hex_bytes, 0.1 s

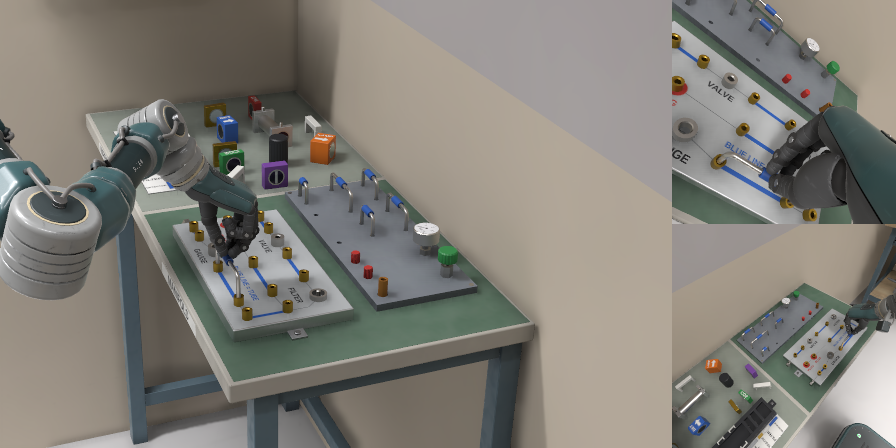R -138 764 1425, -1 100 0, 93 1 37, 0, tips 15 40 125, 23 51 125, 6 53 126, -10 40 66, -21 39 60. Base. Camera 840, 1 45 89, 100 -2 0

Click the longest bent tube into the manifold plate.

8057F7811800800800FF18268E374E7DA7807B47F378C7A68008007F480D7F37E7800800800
